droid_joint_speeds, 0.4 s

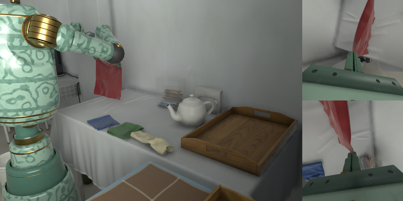R joints 73 6 -62 84 85 -125 15, 564 -7 258, 38 1 -92, 92 0 38, 2. L joints 71 47 -56 103 97 -97 -13, 564 220 286, 40 -24 -89, -92 -5 -40, 2. Torso joints 347. Base. Camera -334 -1142 495, 68 66 -31, 69 -72 -5

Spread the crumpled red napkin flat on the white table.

[-0.10, -0.02, 0.02, -0.03, -0.18, 0.08, -0.10, 1.00, -0.07, -0.01, -0.03, 0.01, -0.15, 0.05, 0.00, 0.99, -0.002, 0.000, 0.000, 0.000]
